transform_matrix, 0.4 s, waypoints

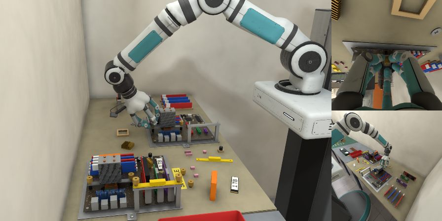R 540 -193 858, -51 -15 -85, -60 -65 47, 28, tips 0 -21 147, 20 -6 146, 13 18 147, -12 19 147, -20 -7 147. Base. Camera 681 845 1332, -18 -91 -38, -98 19 1
matrix: 0.620 -0.596 -0.511 0.540 -0.746 -0.650 -0.146 -0.193 -0.245 0.471 -0.847 0.858; gripper: 0.028; thumb: 0.000 -0.021 0.147; index: 0.020 -0.006 0.146; middle: 0.013 0.018 0.147; ring: -0.012 0.019 0.147; little: -0.020 -0.007 0.147
base: 0.000 0.000 0.000

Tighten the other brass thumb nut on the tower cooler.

matrix: 0.857 0.078 -0.509 0.542 0.004 -0.989 -0.145 -0.193 -0.515 0.122 -0.848 0.860; gripper: 0.027; thumb: 0.000 -0.021 0.146; ring: -0.012 0.018 0.146; little: -0.020 -0.008 0.147
